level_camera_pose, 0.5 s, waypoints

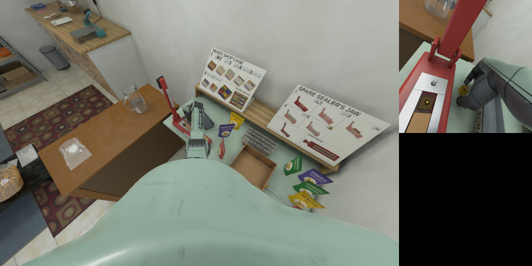R -95 875 674, 0 100 0, -51 0 86, 25, tips 20 25 149, 20 87 150, 8 52 85, -13 49 76. Camera 1644, 0 86 51, 100 0 0
R476719419500600500449500586025t500500500i500500500m500500500r500500500

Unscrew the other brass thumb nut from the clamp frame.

R476717419500600500449500586025m499500504r500500504
